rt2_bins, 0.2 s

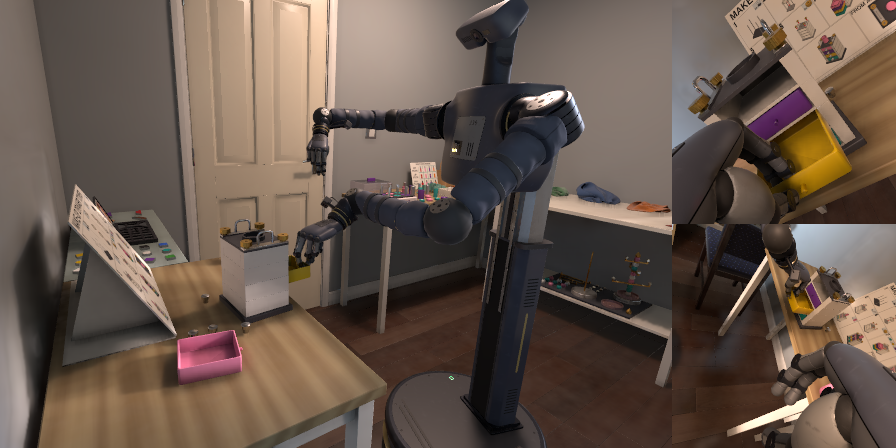R 420 -430 267, 0 1 -100, 34 94 1, 29, tips 15 25 124, 24 69 125, 6 69 125, -10 40 66, -22 40 59. L 572 20 83, 28 10 -95, -88 -38 -30, 0, tips 14 -40 123, 23 -53 125, 6 -53 125, -10 -43 56, -22 -41 51. Base. Camera 744 903 437, -27 -93 -26, -96 27 3

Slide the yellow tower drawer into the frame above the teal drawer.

0 128 128 128 128 128 128 178 128 128 128 128 128 128 128 128 128 128 128 128 128 128 128 141 132 127 128 128 128 255 128 128 128 128 128 128 128 128 128 128 128 128 128 128 128 128 128 128
